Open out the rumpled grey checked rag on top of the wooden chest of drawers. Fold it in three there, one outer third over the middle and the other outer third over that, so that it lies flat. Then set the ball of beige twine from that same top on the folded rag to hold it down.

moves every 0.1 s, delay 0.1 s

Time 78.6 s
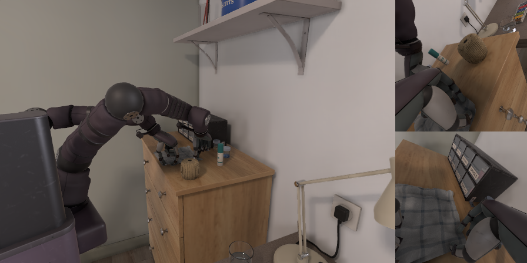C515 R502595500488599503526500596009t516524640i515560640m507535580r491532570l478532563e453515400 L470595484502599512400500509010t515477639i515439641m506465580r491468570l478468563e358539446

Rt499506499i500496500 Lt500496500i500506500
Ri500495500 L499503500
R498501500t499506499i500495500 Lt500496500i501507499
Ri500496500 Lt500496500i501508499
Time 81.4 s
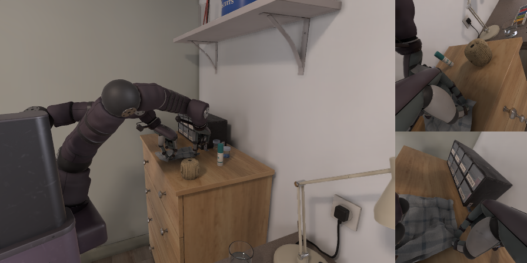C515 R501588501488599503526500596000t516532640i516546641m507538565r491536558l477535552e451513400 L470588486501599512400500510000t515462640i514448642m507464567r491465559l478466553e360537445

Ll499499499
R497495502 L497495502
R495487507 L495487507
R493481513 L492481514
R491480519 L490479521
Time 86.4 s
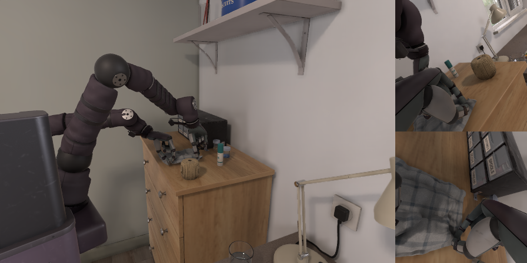C515 R504592495515594468525528593000t516532640i516546641m507538565r491536558l477536552e440495419 L472592481533593484406534504000t515462640i514448642m507463565r491464557l477465552e345549455

R496494504488496493500 L496494504491500489500
R491491517483496490500 L491492516487500485500
R487492524481497488500 L487492523485500483500
R486495527483498489500 L486496526486500484500
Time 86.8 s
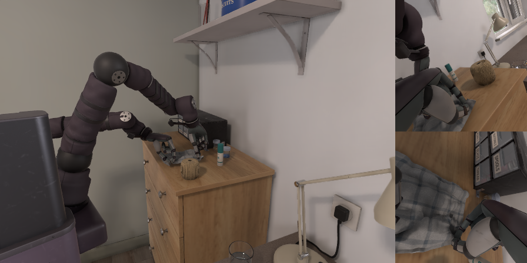C515 R505591493521589460523536590000t516532640i516546641m507538565r491536558l477536552e437493424 L472591480541588477410543501000t515462640i514447642m507463565r491464557l477465552e342554457

R486499527486499490500 L485500526489500487500
R487503525491499493500 L487503525492500491500
R489504522494499495500 L488504522
R492503515 L492504514
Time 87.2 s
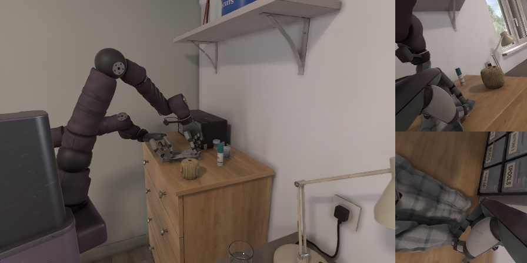C515 R501589501531578446526548584000t516532640i516546641m507538565r491536558l477536552e431489442 L469590488554577466417556495000t515462640i514447642m507463565r491464557l477465552e340566459

L496502507499500499500
R498500502500500500500
hold
hold
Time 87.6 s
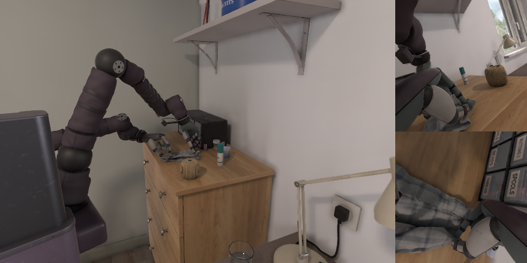C515 R500590505533576444527549583000t516532640i516546641m507538565r491536558l477536552e429489448 L467591492555575464418557493000t515462640i514447642m507463565r491464557l477465552e341568459

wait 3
R499499498
R499499497 L499498499
hold
hold
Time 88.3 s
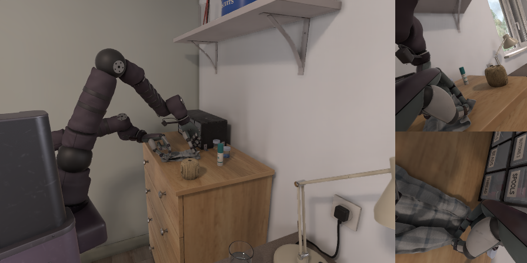C515 R500590505533576444527549583000t516532640i516546641m507538565r491536558l477536552e429489449 L467591492555575464418557493000t515462640i514447642m507463565r491464557l477465552e341568459

hold
hold
R502497493506501503500 L503498494504500505500
R505496487511501506500e518505462 L506496488509499511500
R508495481517502509500 L510495482513499516500
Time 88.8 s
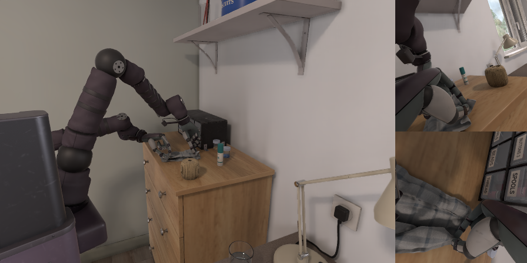C515 R500590505532576444527549583000t516532640i516546641m507538565r491536558l477536552e429489447 L467590492555575464418557493000t515462640i514447642m507463565r491464557l477465552e341567459

R510495478519502511500 L511494480516499518500
R510496478520502512500 L511496480517500519500
R510498479521501513500 L511498481517500519500e522460485
R510500479521501513500 L511500480517500519500e525463483
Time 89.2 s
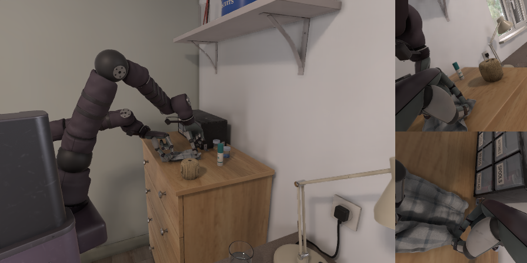C515 R502590500522589460524535591000t516532640i516546641m507538565r491536558l477536552e436492429 L470590487540589477409541500000t515462640i514448641m507463565r491464557l477465552e344555457

R510503479521502513500 L511502480517500520500e528466479
R510505479520502513500 L510504481518500520500
R510507480520501513500 L510506482518501519500
R508510483518501511500 L508509485516501517500
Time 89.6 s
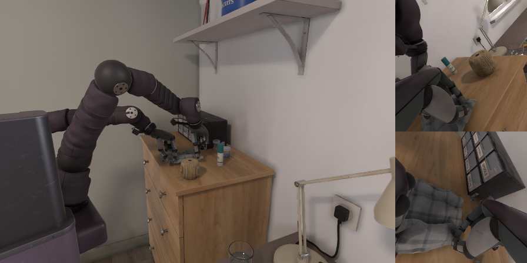C515 R505591495509598481522517596000t516532640i516546641m507538565r491536558l477536552e444501409 L473591482520598494402520507000t515462640i514448641m507463565r491464557l477465552e352543451

R505511488516500510500 L506510489514501515500
R502509493 L503508494510500511500
R500505497506500504500 L500504497
hold
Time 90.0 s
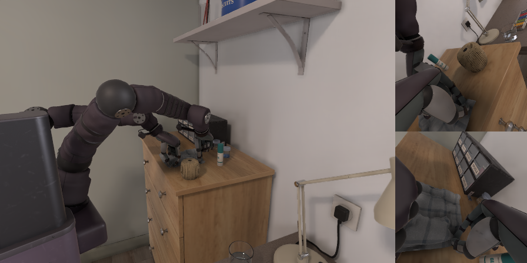C515 R507594491497600499521502598000t516532640i516546641m507538565r491536558l477536552e450514395 L474594479503599510400502509000t515462640i514448641m507463565r491464557l477465552e360537445

hold
hold
hold
Rt500516495i502486493m500499501r500500501l500499501 Lt502486495i503516493m500500501r500501501l500500501
Rt500505497i501498496m500497504r500498505l501498504 L498500499t501498498i502505496m500500504r500502505l501502504
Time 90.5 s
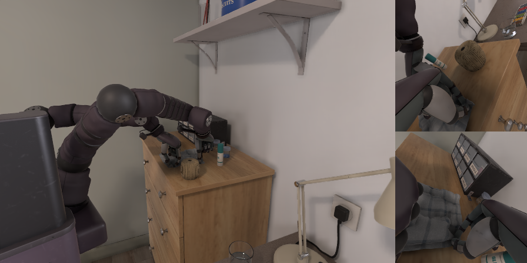C515 R507595491496600501521500598000t516532640i516546641m507538565r491536558l477536552e450516394 L474595479501599512400500509000t515462640i514448641m507463565r491464557l477465552e361537444

Rt500493499i500512499m499499508r500499508l500498505 Lt500512500i501494499m500502510r500502506l501503508
R499499500t500488500i500516500m499499508r500497510l501497508 Lt500517500i500489500m500502508r500504509l500501507
Rt499487501i499516501m500499505r500498508l500498507 Lt499518501i499488501m500501505r500503508l500501506
Rt499493501i499508501m500500503 Lt500514500i500494501m500500503r500501506l500501504
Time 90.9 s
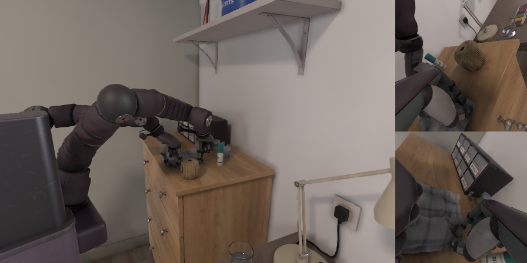C515 R506595491496600501521500598004t516527639i516556640m507536573r491534566l477533558e450516394 L474595479501599512400500509002t515471639i516443640m507465574r491467564l478467559e361537444

Ri500502500m500499506 Li500497500m500500506
Lt501500500i500499500
R499499500t500501500i500499500 Lt500496500m500500503
R500499500 L498500498t500496500i500501500
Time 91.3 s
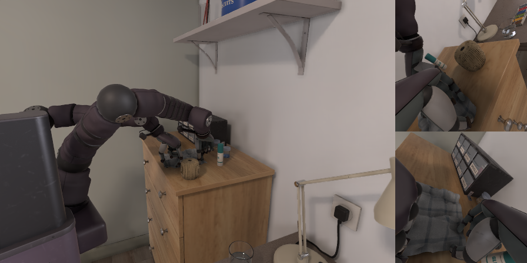C515 R507595491496600501521500598014t515520640i515564641m507535579r491533570l478532562e450516394 L474595479501599512400500509018t515484640i515437640m507465579r491468570l478468563e361537444

R501499500 L497500498t500492499i501508498m500500498r500500498l500500498
R501499500 L496499497t500487498i501514496m500500496r500500496l500500497
R501499500 L496499497t501487497i501513496
R501499500 L496499497t500494499i500506499m500500496r500500496l500499497
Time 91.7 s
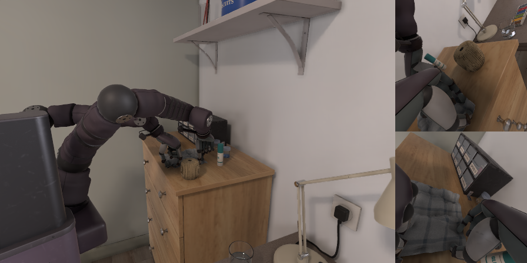C515 R507595491496600501521500598013t515521640i515563641m507535580r491533570l478532562e451516394 L474595478501599512400500509005t515474639i516444639m507465578r491468568l478468561e361536444

R502499500 L496500496t500510502i499488504m500500503r500500504l500500502
R502499500 L495500496i499487504m500500503
hold
R500499500 Lm500500502l500500501
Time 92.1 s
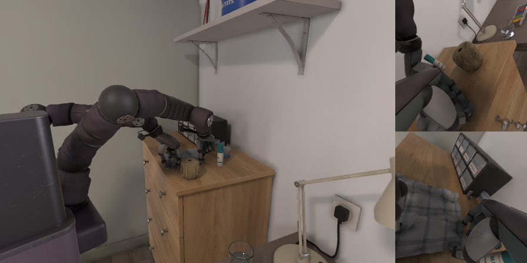C515 R508595491496600501521500598013t515521640i515563641m507535580r491533570l478532562e451516394 L473595477501599512400500509004t515473639i516443640m507465577r491468568l478468560e359535444

Li500497500
hold
hold
hold
Li499499501
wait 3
R499499501
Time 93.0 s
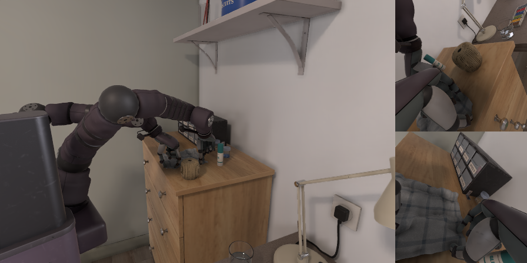C515 R508595491496600501521500598013t515521640i515563641m507535580r491533570l478532562e451516395 L473595477501599512400500509013t515479640i515437641m507465580r491468570l478468562e359534444

hold
R499499502
hold
hold
Li501500500
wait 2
R498496500t500504499i500496499m500501499 L498496499
R498493500t501510498i501490497m500500497r500500497l500500498 L499493499500501500500
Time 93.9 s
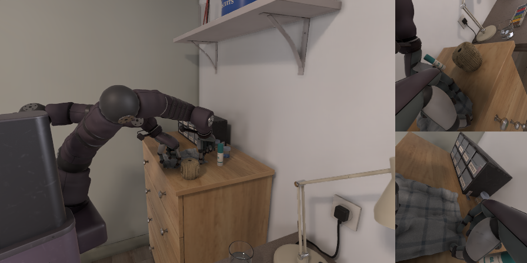C515 R508595492496600501521500598013t515521640i515563641m507535580r491533570l478532562e452516395 L473595477501599512400500509013t515479640i515437641m507465580r491468570l478468562e359534444

R499492500500502499500t501516497i502485495m500500496r500500496l500500497 L502492500500507500500
R500493500500504499500t501514496i502486495m500500496 L506493501500513500500
R500498501500505500500t499493502i499506503m500500503r500500502l500500502 L507498502500515500500
Rt499488503m500500503 L505501501
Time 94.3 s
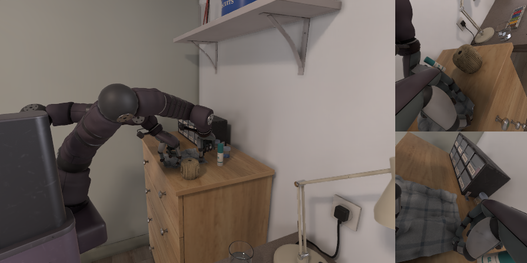C515 R508593492497600501523500597000t516535637i517549636m507535576r491533567l478532560e450515395 L473593477501599512401500514013t515479640i516437641m507465580r491468570l478468562e360536444

hold
Rm500500501 L499500500500502499500
Rt500499500i500501500
hold
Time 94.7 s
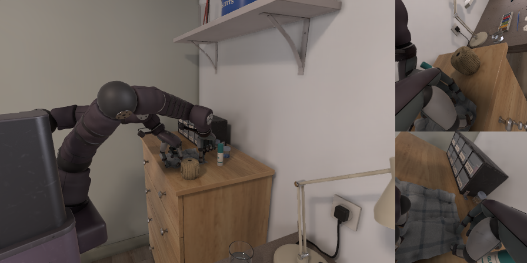C515 R509593492496600501526500597008t515524640i515560641m507535579r491533570l478532563e450514396 L475593477502599512403500523013t515479640i516437641m507465580r491468570l478468562e363539444

hold
R499503500 L498503501500502500500
R500506500 L498505502500503500500
R500507499 L498506501
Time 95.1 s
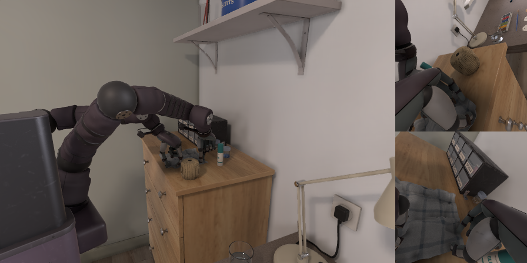C515 R509594492496600501526500597009t515524640i515560641m507535580r491533570l478532563e450514396 L475594477503599512403500525013t515479640i516437641m507465580r491468570l478468562e363540444

R500504498500501499500 L499503499
R500501497 L500500497
R501500495 L501500496i499500500
L501500496
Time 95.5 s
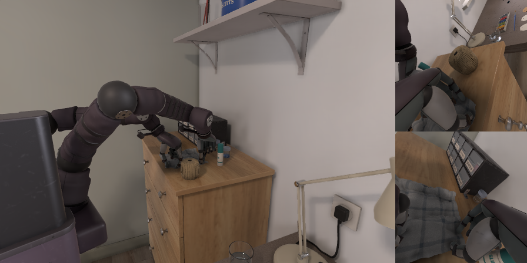C515 R509595491497600501526500596008t515524640i515560641m507535580r491533570l478532563e450514396 L475595477503599512404500526013t515479640i516437641m507465580r491468570l478468562e363541444

L500500497
Rt500498500
Ri500501500
Lt500500499
Rt499499500
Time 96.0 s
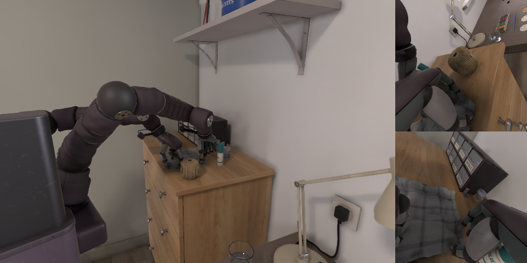C515 R510595491497600501527500596009t515524639i515560641m507535580r491533570l478532563e450514396 L475595476503599512404500526013t515479639i515437641m507465580r491468570l478468562e363541444

Rt500504500i500496500 Lt500495500i500505500
L498500500t500496500
R499501500t500504500i500495500 Li501505500
Rt500504500i500495500 Lt500496500i500505500
Ri500495500 L498501500i500506500
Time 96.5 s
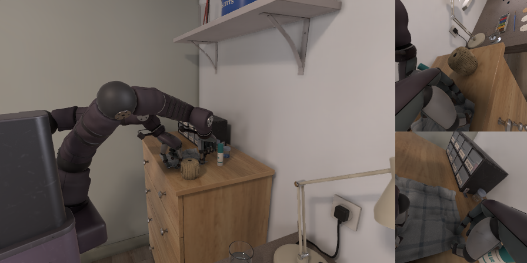C515 R510595490497600501527500596004t516527639i515556641m507535580r491533570l478532563e450514396 L475595476503599512404500526007t515475639i515441641m507465580r491468570l478468562e363541444

Rt500504500i500495500 Li500506500
Rt499505500i499495500 Lt500497500i501507499
Ri499495500 Lt500497500i501508499
Rt499501500i500495500 Lt500496500i501508499
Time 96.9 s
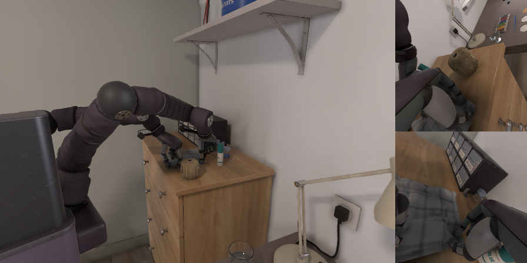C515 R510595490497600501527500596000t516528640i515550641m507535580r491533570l478532563e450514396 L476595476504599512404500526002t515471639i515444642m507465580r491468570l478468562e363540444

Ri501494500 Lt500496500i501503499
Ri501494500
Rt499506499i500497498 Lt499497500i500502498
Rt500513497i502492495m500501497r500500498l500500498 Lt500497500
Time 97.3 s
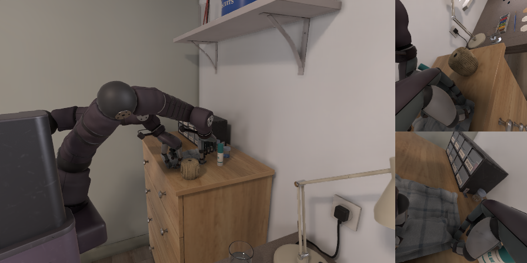C515 R510595491497600501527500596000t516528640i516544641m507535580r491533570l478532563e450514396 L476595476504599512403501526000t515467639i515444642m507465580r491468570l478468562e363541444

Rt501519495i503487493m500500496r500500496l500500497 Lt500497500
Rt501519494i503486493m500500496 Lt500497500i500502499
Rm500500496r500501496l500501497 Lt500497500
Rm500500496r500501496l500501497 Lt500497500
R498501500m500500496l500501497 Lt500497500i501501500
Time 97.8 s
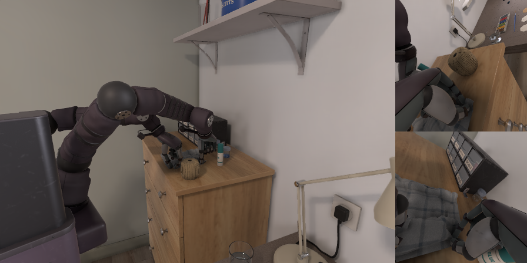C515 R510595490497600501527500596000t519530640i522544640m507535575r491533565l478532559e450514396 L476595476504599512404500526000t515463639i514444641m507465580r491468570l478468562e363541444

Rm500500496r500501497l500501497 Lt500497500
Rm500500496r500501497l500501497 Lt500497500
Rm500500496r500501497l500501497 Lt500497499i501507498m500500499r500500499
Rm500501497r500501497l500501497 Lt501492496i502513495m500500496r500500496l500499497
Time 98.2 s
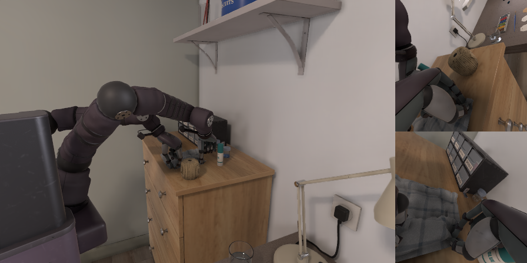C515 R510595490497600501527500596000t519530640i522543640m507535570r491534561l478534555e450514396 L476595476504599512403500526000t515460639i515444641m507465580r491468570l478468562e363541444

Rr500501498 Lt501487495i502518493
Rm500502499r500502498l499501499 L497501500m500500496r500500496l500500497
R499501501m500502499 L496500499m500500496r500499496l500499497
R500501501 L495500499m500500496
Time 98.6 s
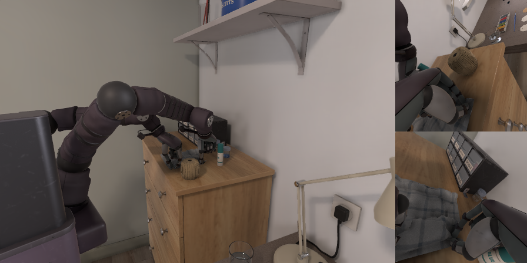C515 R510595490497600501527500596000t519530640i522543640m507536567r491536558l477535552e450514396 L476595476503599512404500526000t515460639i514445640m507465576r491468566l478467559e363541444

Lm500500496r500499497l500499497
R501501501 L495500499t502486495m500500496r500499497l500499497
Lm500500496r500499497
R501501501 L496501499m500500496r500499497l500499497
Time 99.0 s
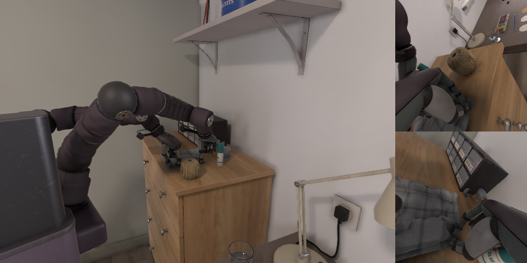C515 R510595491497600501527500596000t519530640i522543640m507538566r491537557l477535552e450514396 L475595476503599512404500526000t515460639i514445641m507465571r491466562l478466556e362540444

L496501499m500499497r500499497
Lr500499498l500499498
Lm499498498r500498498
hold
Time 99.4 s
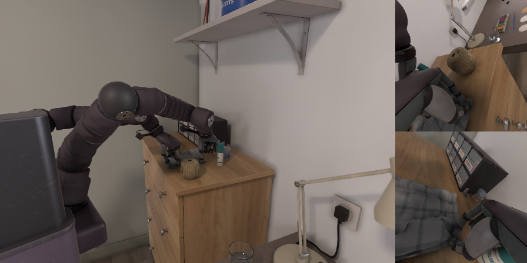C515 R510595491497600501527500596000t519530640i522543640m507538566r491537557l477535552e450514396 L474595475504599512404500526000t515459639i514445641m507464567r491465558l478465553e361539445

R500500500 L498499500
R499494502 L497494501
R498487504 L497488503
R496482508 L495482507
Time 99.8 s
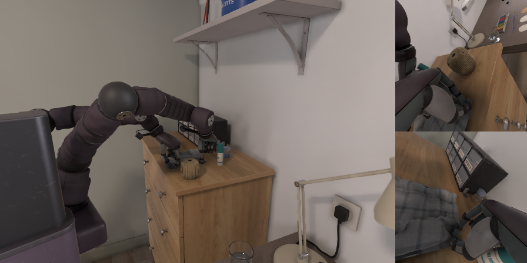C515 R510595491497600501527500596000t519530640i522543640m507538566r491537557l477535552e450514396 L474595476503599512404500526000t515459639i514445641m506462565r491463557l477465552e361539445

R494481510 L494481510t501491497i502512496
R495486509 L494486509t501495498i502508497
Lm500500501r500501501
hold
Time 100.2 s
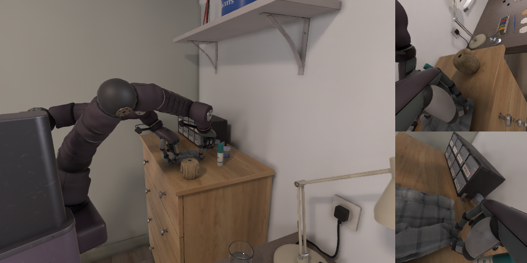C515 R509590494497600501527500596000t519530640i522543640m507538566r491537557l477535552e449512398 L473590478503599512404500526000t515460639i514445641m506462565r491463557l477465552e362538444

hold
hold
R499500499495500497500 L498500500495498496500
R499501498489500494500 L497501500490496492500
R499502497484499491500 L496502501485494489500
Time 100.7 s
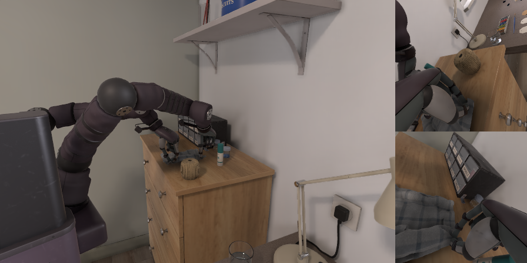C515 R509589494497600500527501596000t519530640i522543640m507538566r491537557l477535552e449511399 L473589478504599511403501526000t515460639i515446641m506462566r491464558l477465552e361538444

R498503497482499490500 L496503501483494487500t500493498i501510497
R499503496481498489500 L496503500482494485500t501491497i502511496
R499503495480498489500 L497504500482495484500t501490496i502513495
R499503495480497488500e484476543 L496503499482495483500t501488496i502514494e474529520
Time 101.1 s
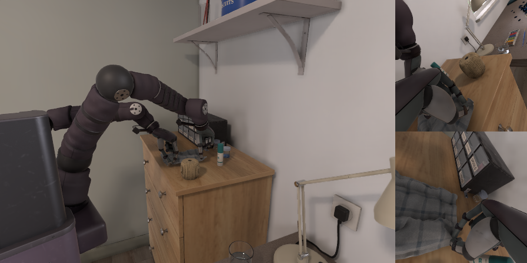C515 R510591492507598482526515595000t519530640i522543640m507538566r491537557l477535552e445502409 L473590478516599495403517519000t515460639i515446641m506462566r491464558l477465552e355542449

R499503495480497488500 L496504500482496483500t501486495i502516493e476534519
R498503497480496488500 L496502501482496483500m500500499r500499499e475536516
R498502499480497489500 L496501502482496484500
R497500502479497488500 L495500503482496485500
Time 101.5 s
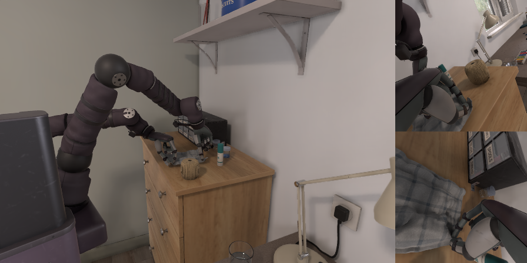C515 R510591490520590462526532591000t519530640i522543640m507538566r491537557l477535552e439495422 L473591477534591478407537509000t515460639i515446641m506462566r491464558l477465552e347551455

R496499504479498488500 L495499505481496485500t501488496i502515494
R496497505480497489500 L495497506482496485500t501492497i502510496
R496497506482497490500 L495497506483496486500t501491497i502512496
R497497504487498493500 Lt501492497i502510496
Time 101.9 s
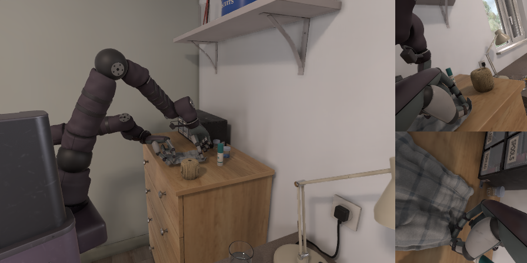C515 R510591490531577444529549582000t519530640i522543640m507538566r491537557l477535552e432490439 L473591478549579463414552496000t515460639i514446641m507462565r491463557l477465552e341562459

Lt500494498i501508497
L499498499497500498500m500500501r500501501
L499499499499500499500
hold
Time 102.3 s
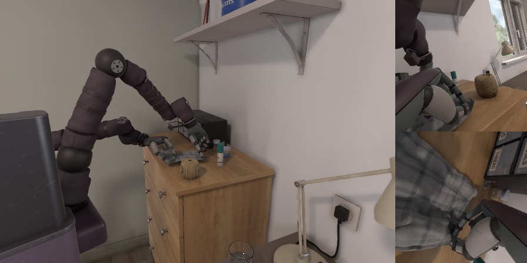C515 R510590491536568436531556577000t519530640i522543640m507538566r491537557l477535552e429489447 L472590479556570456419558489000t515460639i515446641m507462565r491463557l477465552e339568459

hold
hold
Lm500500501
R499499498
R499499497
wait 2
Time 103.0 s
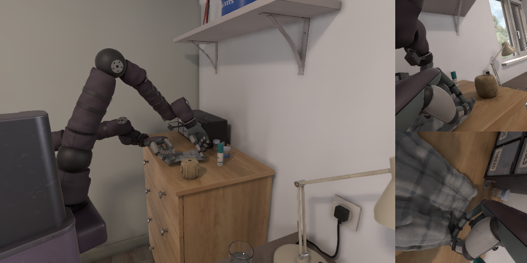C515 R510590490537568436531556577000t519530640i522543640m507538566r491537557l477535552e429489447 L472590479556570456419558488000t515460639i515446641m507463567r491464558l477465552e339568459

hold
R499499499
Ll500500501
hold
R499497500500500499500 L499497501
R500492501499499498500 L499492505499499499500
R500488504499499497500 L499488509498498498500
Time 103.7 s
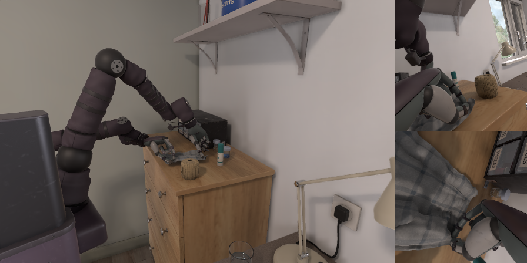C515 R510590490537568436531556577000t519530640i522543640m507538566r491537557l477535552e429489447 L472590479556570456419558488000t515460639i515446641m507463567r491464558l477465553e339568459

R499486507499499497500 L498487513498497498500
R498488510499499497500 L497489516498497498500
R497492513499499497500 L495492519498498498500
R495496515 L494496520
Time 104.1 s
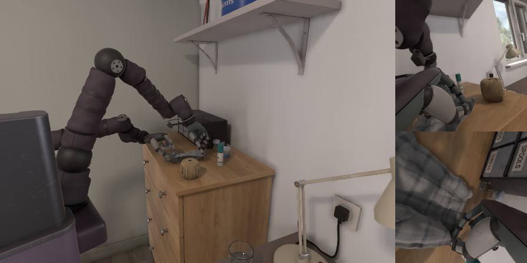C515 R510586493540566436532556577000t519530640i522543640m507538566r491537557l477535552e429489446 L472586483559568456421559485000t515460639i515446641m507463567r491464558l477465553e340567459

R495499515498500498500 L494499520
R495499512 L495500516499500499500
R497499507
R498499503
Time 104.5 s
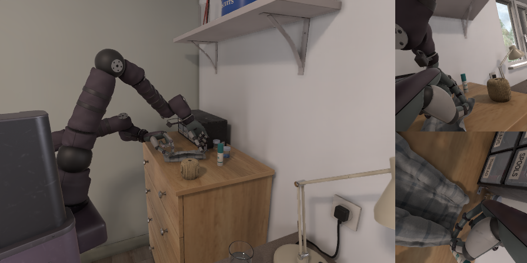C515 R509586498541564435533557576000t519530640i522543640m507538566r491537557l477535552e427489452 L471585489560566455422560484000t515460639i515446641m507463567r491464558l477465553e342568458

hold
hold
hold
hold
hold
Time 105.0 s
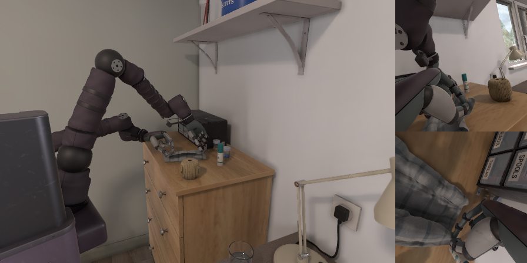C515 R509586498541564435533557576000t519530640i522543640m507538566r491537557l477535552e426489454 L471585490560566455422560484000t515460639i515446641m507463567r491464558l477465553e343569458

R502499489505500503500 L502499489504500504500
R504500480510500507500 L505500479508500509500
R507503471515499510500e526504439 L508502470512499513500
R508506468517498513500 L510506466515499516500i501509497e497462497
R508509470518497514500 L509511469516499518500l500500499
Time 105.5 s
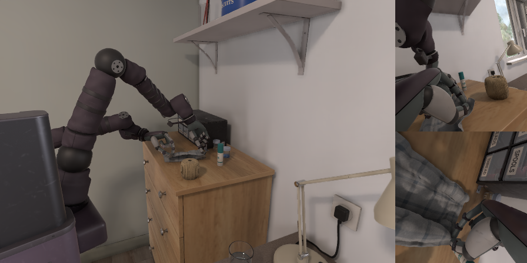C515 R510586494537571440530552580000t519530640i522543640m507538566r491537557l477535552e430489444 L472586486555573460418555487000t515460639i515446641m507463567r491464558l477465553e342564459

R507513474518496515500 L508514472517500518500t501492497i502510496m500500499
R506514478517495514500 L507514477516500516500t501493498i502509497
R505513482514495512500 L505512481514501514500t501492497i502510496
R503509488509496508500 L503508488510501510500t500494498i501508497
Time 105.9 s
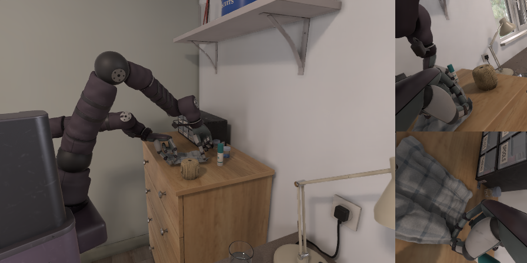C515 R512591487527586456519540590000t519530640i522543640m507538566r491537557l477535552e439494423 L474591477540588474409541495000t516460639i515446641m507463566r491464558l477465552e343551456

R501505494
Lm500500501
hold
hold
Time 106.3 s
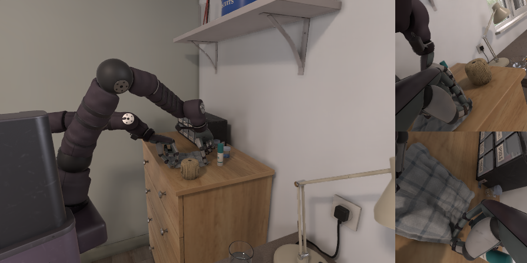C515 R513594484523591464514534593000t519530640i522543640m507538566r491537557l477535552e443499414 L475593475532593481406533499000t516460639i515446641m507463566r491464558l477465552e346545454

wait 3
R499499501 L498500500
hold
Ll500500501
hold
